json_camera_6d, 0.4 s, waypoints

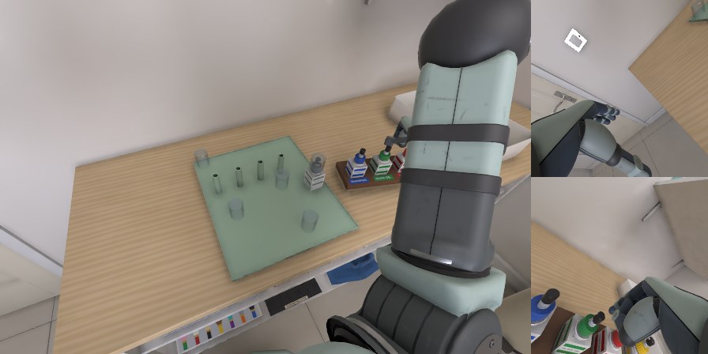R 359 -100 688, -2 39 92, 22 -90 38, 0, tips 18 37 68, 14 40 105, 5 37 63, -9 34 56. L -494 199 351, 0 66 75, 54 63 -56, 81, tips 13 10 103, 18 -89 104, 3 -89 105, -11 -90 102. Base. Head -33 48. Camera 598, 0 -66 -75
{"right": {"position": [0.359, -0.100, 0.688], "rotation": [-0.975, -0.212, 0.072, 0.223, -0.895, 0.385], "gripper": 0.000, "thumb": [0.018, 0.037, 0.068], "index": [0.014, 0.040, 0.105], "middle": [0.005, 0.037, 0.063], "ring": [-0.009, 0.034, 0.056]}, "left": {"position": [-0.494, 0.199, 0.351], "rotation": [0.840, -0.406, 0.361, 0.543, 0.628, -0.557], "gripper": 0.081, "thumb": [0.013, 0.010, 0.103], "index": [0.018, -0.089, 0.104], "middle": [0.003, -0.089, 0.105], "ring": [-0.011, -0.090, 0.102]}, "base": [0.000, 0.000, 0.000], "head": [-0.574, 0.845]}

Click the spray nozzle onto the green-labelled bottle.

{"right": {"position": [0.355, -0.096, 0.691], "rotation": [-0.975, -0.212, 0.070, 0.222, -0.895, 0.386], "gripper": 0.000, "thumb": [0.018, 0.037, 0.068], "index": [0.014, 0.040, 0.104], "middle": [0.005, 0.037, 0.063], "ring": [-0.009, 0.034, 0.056]}, "left": {"position": [-0.493, 0.198, 0.350], "rotation": [0.840, -0.406, 0.361, 0.543, 0.629, -0.557], "gripper": 0.081, "thumb": [0.013, 0.010, 0.103], "index": [0.018, -0.089, 0.104], "middle": [0.003, -0.089, 0.105], "ring": [-0.011, -0.090, 0.102]}, "base": [0.000, 0.000, 0.000], "head": [-0.574, 0.845]}
